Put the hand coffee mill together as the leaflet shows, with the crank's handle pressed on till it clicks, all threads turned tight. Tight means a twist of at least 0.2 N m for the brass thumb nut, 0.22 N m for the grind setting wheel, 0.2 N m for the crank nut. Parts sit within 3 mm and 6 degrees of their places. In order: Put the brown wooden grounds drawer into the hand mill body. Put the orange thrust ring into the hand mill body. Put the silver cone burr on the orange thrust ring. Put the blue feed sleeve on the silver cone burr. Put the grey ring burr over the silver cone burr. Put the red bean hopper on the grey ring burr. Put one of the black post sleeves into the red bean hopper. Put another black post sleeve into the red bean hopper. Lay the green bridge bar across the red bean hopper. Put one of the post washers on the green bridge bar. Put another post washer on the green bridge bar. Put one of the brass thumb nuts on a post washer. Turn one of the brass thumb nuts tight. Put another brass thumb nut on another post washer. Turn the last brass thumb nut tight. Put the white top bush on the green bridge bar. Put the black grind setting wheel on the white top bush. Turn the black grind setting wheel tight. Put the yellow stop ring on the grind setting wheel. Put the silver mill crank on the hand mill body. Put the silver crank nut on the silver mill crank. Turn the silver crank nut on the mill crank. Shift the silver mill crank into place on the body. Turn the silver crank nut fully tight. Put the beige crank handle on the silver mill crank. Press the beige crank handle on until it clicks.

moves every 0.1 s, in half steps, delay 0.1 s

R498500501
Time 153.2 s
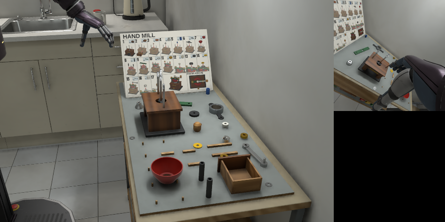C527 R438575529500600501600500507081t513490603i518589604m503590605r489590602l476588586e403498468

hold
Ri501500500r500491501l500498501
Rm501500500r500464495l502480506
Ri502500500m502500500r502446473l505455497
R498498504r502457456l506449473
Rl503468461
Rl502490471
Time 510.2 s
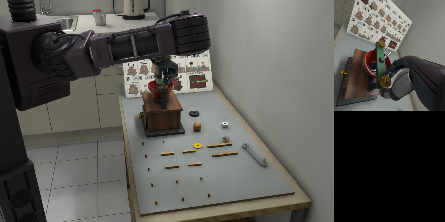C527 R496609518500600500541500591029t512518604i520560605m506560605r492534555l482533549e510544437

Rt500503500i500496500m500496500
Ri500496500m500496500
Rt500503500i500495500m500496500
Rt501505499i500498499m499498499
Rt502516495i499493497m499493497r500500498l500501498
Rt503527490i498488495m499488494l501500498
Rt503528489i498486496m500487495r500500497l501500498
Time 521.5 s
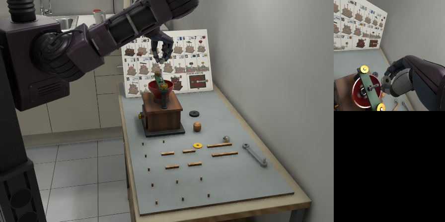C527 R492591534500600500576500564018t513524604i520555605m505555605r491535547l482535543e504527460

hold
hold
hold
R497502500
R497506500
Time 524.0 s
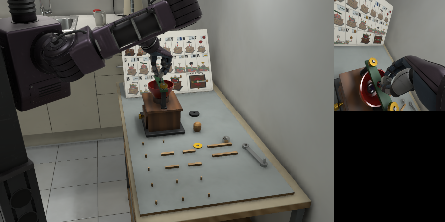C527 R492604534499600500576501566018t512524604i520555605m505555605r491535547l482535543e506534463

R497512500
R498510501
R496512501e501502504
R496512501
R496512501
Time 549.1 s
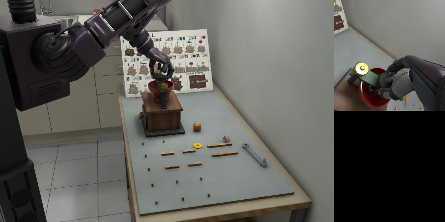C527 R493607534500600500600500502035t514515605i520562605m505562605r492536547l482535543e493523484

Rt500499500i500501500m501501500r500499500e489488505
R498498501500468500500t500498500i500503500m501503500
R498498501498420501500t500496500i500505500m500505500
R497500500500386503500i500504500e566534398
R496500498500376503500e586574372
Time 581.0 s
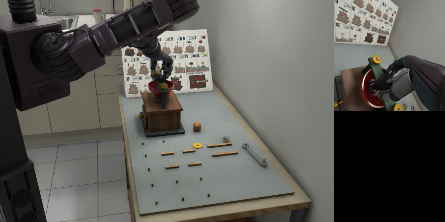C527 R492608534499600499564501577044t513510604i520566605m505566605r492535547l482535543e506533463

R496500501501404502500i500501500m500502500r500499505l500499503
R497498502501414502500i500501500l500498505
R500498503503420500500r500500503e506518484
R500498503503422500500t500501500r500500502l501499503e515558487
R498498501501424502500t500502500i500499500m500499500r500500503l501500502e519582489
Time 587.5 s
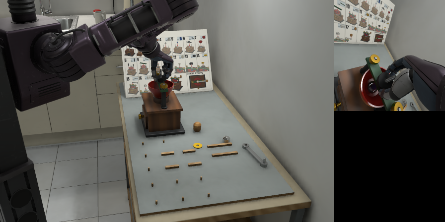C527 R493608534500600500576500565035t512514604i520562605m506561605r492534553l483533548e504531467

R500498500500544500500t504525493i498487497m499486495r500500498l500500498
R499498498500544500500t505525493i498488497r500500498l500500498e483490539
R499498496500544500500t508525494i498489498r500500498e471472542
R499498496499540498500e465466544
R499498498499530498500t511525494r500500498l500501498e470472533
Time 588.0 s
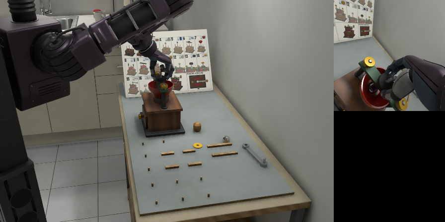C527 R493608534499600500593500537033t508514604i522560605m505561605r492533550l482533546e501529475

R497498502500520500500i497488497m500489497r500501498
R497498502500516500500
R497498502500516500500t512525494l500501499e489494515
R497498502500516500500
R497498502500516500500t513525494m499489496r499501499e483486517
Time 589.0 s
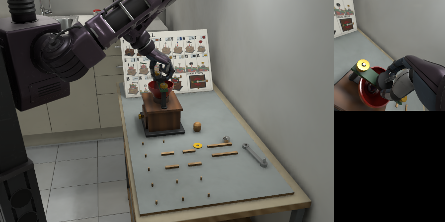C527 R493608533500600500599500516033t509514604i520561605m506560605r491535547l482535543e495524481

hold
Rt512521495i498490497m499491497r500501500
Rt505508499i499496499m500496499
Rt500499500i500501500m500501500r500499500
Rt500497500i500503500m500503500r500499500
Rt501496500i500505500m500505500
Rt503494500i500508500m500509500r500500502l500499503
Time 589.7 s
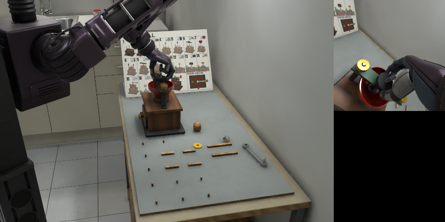C527 R493608533500600500599500516037t509512604i520562605m505561605r491535547l482535543e495524481

Rt503496500i500505500m500507500r500499505
Rt502499500m500504500l501498503
Rt501502500l501499504
Rr500500502
Rr500500502
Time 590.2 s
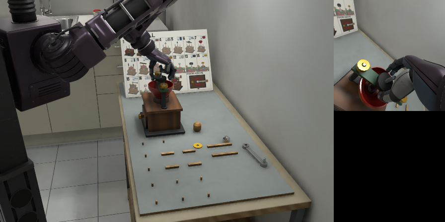C527 R493608533500600500599500516048t512508604i520569605m505569605r492534552l482533547e495524481

Rl500500501
Rr500500502l500500501
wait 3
R496498501
R494498502
hold
hold
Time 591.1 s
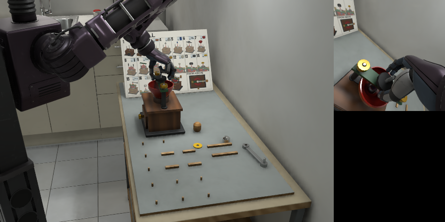C527 R493608533500600500599500516047t512509604i520569605m505569605r492534555l482533550e495524481

hold
R497474500e482470495
R497448500e473450485
R497436500
R496444501
R498466501
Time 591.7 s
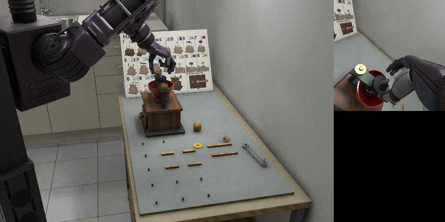C527 R493600533500600500599500516047t512509604i520569605m505569605r492534555l482533550e491517479

hold
R498498501
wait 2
Ri499501500m500499500
Rt501495501i498506501m499490496
Rt501488501i496513501m499475483
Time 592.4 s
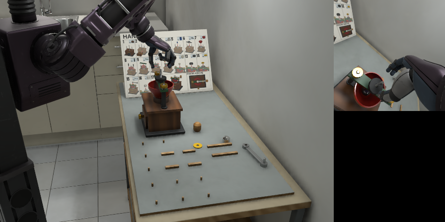C527 R493596533500600500599500516047t512509604i520570605m505569605r492534555l482533550e491515477

Rt501483500i495517499m499471468
Rt500485498i494513497m500479466
Ri498507498
Ri498502499
Rm501499495
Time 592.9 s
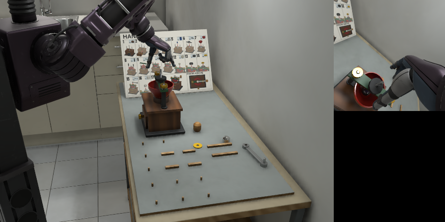C527 R493596533500600500599500516059t513490603i514588604m505536567r492534555l482533550e491515477

Rm501500496
R505504489t500508501i499492500
R519510472500496500500t500512497i500485493
R538520447500492500500t500512494i500485489
R555528428500490500500t500512488i500489488e538514422
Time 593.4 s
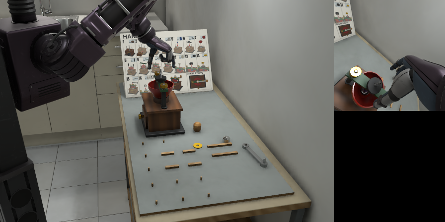C527 R494597531500600500599500516048t513497604i512579604m506536562r492534555l482533550e492516475

R563534415500488500500t500511489i500497494e541524405
R565534411500488500500t500505493i500497497e551550384
R565536411500488500500t500503497i500497499e556582364
R566540413500488500500t500499501i500500499e548604355
R562550418499488498500t500505499i501495499m500500499r500500499l500500499e531614366
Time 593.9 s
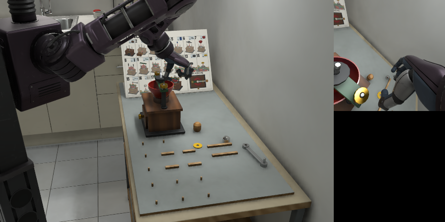C527 R510605512499600500597501526029t513510591i513568592m506536562r492534555l482533550e504526450

R557562424499490498500t500502499i500499500m499500500r500501500l501500500e515614378
R546578436500492500500r500500501l500500501e503608403
R535594452500492500500r500500501l500500501e499598435
R523606470e501584470
R511614485
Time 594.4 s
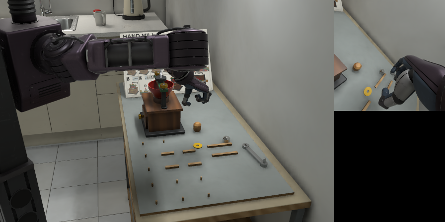C527 R523621495499600500594501534026t513513590i513566591m505536562r492534556l482533550e508552425

R502616496
R498614501502500499500e505572521
R497600502
R497576500
R498544501
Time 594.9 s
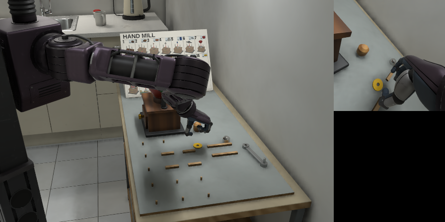C527 R525648493499600500594501535026t513513590i513566591m505536562r492534556l482533550e510568428

hold
hold
R498498501
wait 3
R498502501
R498506501
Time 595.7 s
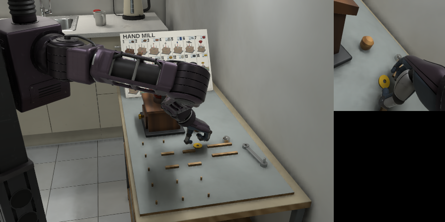C527 R525654493500600500594500535026t513513590i513566591m505536562r492534556l482533550e510571430

R500510500
R500512500
R500512500
R500512500
R500512500
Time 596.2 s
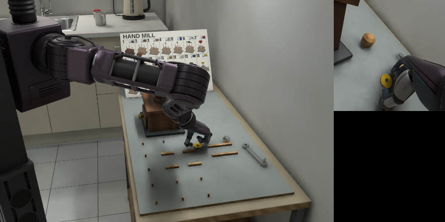C527 R525657493500600500594500535026t513513590i513566591m505536562r492534556l482533550e510572431

R498512501
R498512501
hold
R497498500t501500500
hold
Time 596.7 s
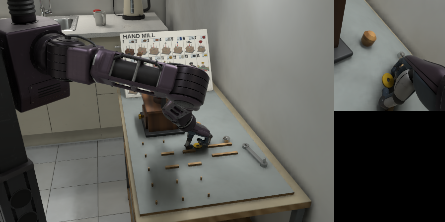C527 R526659493500600500594500535026t513513590i513566591m505536562r492534556l482533550e510574432

hold
Rt499500500
Rt499500500
hold
Rt501504500i501495500
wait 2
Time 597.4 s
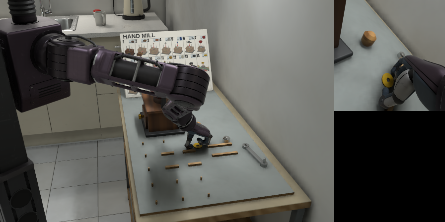C527 R525658493500600500594500535023t513514590i514564591m505536562r492534556l482533550e510574431

Rt500502500i500495500
Ri500495500
Rt499499500i500495500
Rt500496500i501495500
Rt500496500i501495500
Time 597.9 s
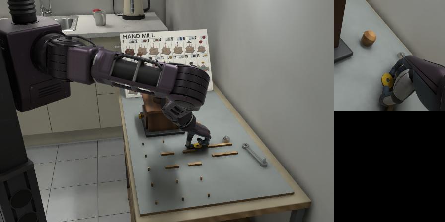C527 R525658493500600500594500535018t513516590i514557591m505536562r492534556l482533550e510574431

Ri501495500
Ri500495500
Ri499500500
Rt500503500i500498499m501500499r500500499l500500499
Rt500505499i501497498m501500498r500500497l501500498
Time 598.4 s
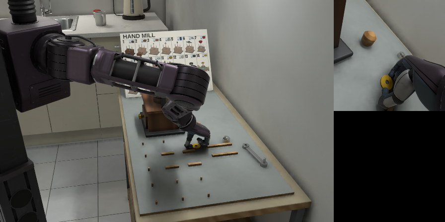C527 R525658493500600500594500535019t514513590i515553592m505536562r492534556l482533550e510573431

Rm500500497
Ri501495498m500500497l501500498
Rt500503499m500500497r500500498l500500498
Rm500500497r500500498
Rr500500498l501500498
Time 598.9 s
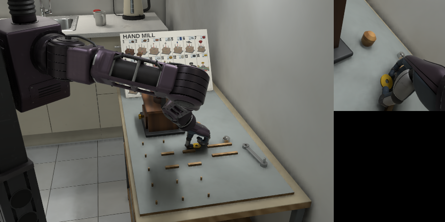C527 R525658493500600500594500535017t514515591i515554592m505536558r492534552l482533547e510573431

Rt499503499m500500497r500500498
R498500501r500500498l501501498
R498480501
R498452501m500501498r500501498l500500498
R498418501
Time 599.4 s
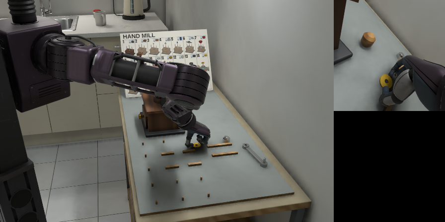C527 R525656493500600500594500535017t514516591i515554592m505536554r492534550l483533545e510573431

R498396501
R498384501e491452462
R497382502i501493497r499501499l500501500e490454465
R490384510500498500500e490458475
R484386519500494500500
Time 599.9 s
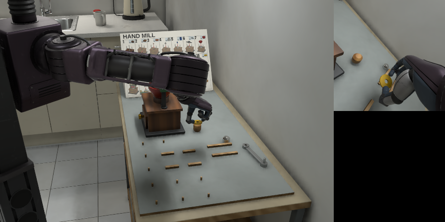C527 R525631493500600500594500535017t514516591i515554592m505537553r492535548l482533544e508563422

R474394535500490500500
R462406551498488501500i501494497r500501499l500501499
R450420569498484501500e514444559
R441434580500482500500e512426577
R437446585500480500500e506418586
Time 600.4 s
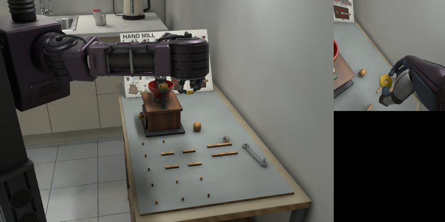C527 R517608504500600500590500544017t514516591i515554592m505537553r491536547l482535543e509554426

R434452587500480500500e500426590
R434456587500478500500e490426595
R434458587500478500500e484432592
R434460587500480500500e481444589
R435466582500480500500e481464581
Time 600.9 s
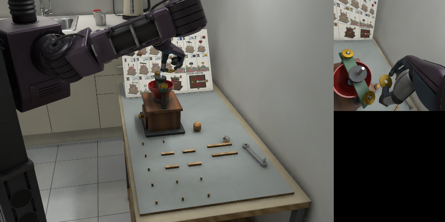C527 R501597525500600500581500559017t514516591i515554592m505537553r491536547l482535543e508535448

R453490559500486500500e490486558
R475516530501492502500e498506533
R491522508
R498512501
hold
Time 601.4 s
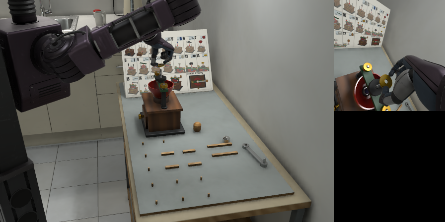C527 R494597534499600500576501565017t514516591i515554592m505537553r491536547l482535543e506532461

hold
hold
R497504500
R498508497
R498510497
R499508498
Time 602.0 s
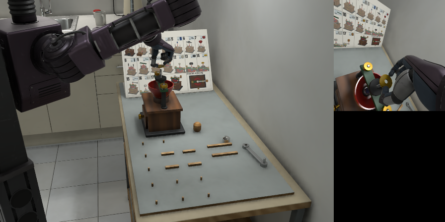C527 R494598534499600500576501565017t514516591i515554592m505537553r491536547l482535543e506532461

R497506500
R497506500
R497506500
R497506500
R497506500
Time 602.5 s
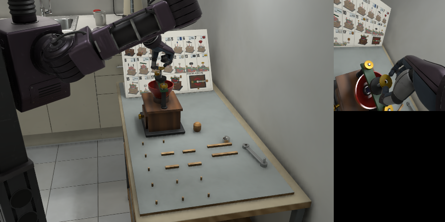C527 R494600534499600500576501565017t514516591i515554592m505537553r491536547l482535543e506534461

R497506500501500502500
R498508501
R498510501504500502500
R497512500504500502500
R497512500504500502500
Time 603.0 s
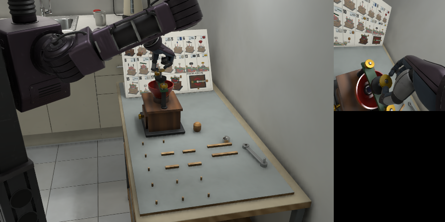C527 R494602534498600502576501565017t514516591i515554592m505537553r491536547l482535543e507536461

R497512500502500503500
R498510501504500502500
R498510501504500502500
R497510500504500502500
R497512500502500503500
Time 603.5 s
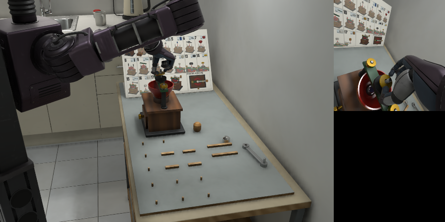C527 R494605534496600504576500565017t514516591i515554592m505537553r491536547l482535543e508538460

R497512500504500502500
R498512501504500502500
R497510500504500502500
R497506500502500503500
hold
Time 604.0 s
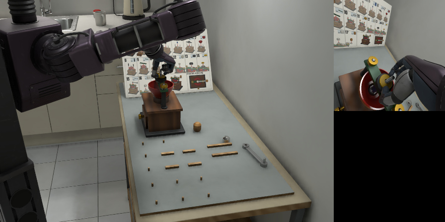C527 R494608534493600507576500565017t514516591i515554592m505537553r491536547l482535543e509541459

R498498501500500500500
R498498501
hold
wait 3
Rt499502499i501496499
Rt500501500i500499500
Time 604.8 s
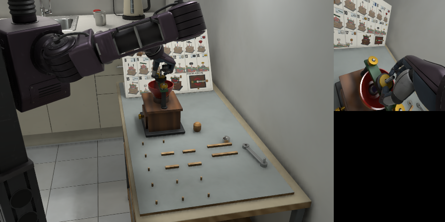C527 R494608534493599507576501565017t514516591i515554592m505537553r491536547l482535543e509541459

Rt500498500i500502500
Rt500496500i500504500
Rt499494500i499509500m500500501r500500501l500500501
Rt500498499i499509499m500499505r500499504l500500502
Rt500501499i499506499m500500505r500499503l501498503
